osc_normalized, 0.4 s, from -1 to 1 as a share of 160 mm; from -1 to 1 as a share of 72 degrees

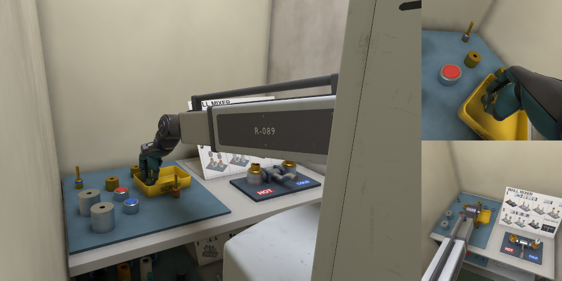R 730 175 44, 3 1 -100, 95 32 3, 20, tips 15 31 121, 23 65 122, 6 67 122, -9 28 65, -17 31 56. Base. Camera -147 353 433, 88 -39 -28, -40 -92 2

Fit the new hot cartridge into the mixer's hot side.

[-0.005, 0.000, 0.247, 0.006, 0.000, 0.041, 0.41, 0.000, -0.030, 0.009, 0.000, 0.021, 0.000, 0.000, 0.014, -0.001, -0.002, 0.005, 0.045, -0.004, 0.000, 0.030, 0.000, 0.000, 0.000]
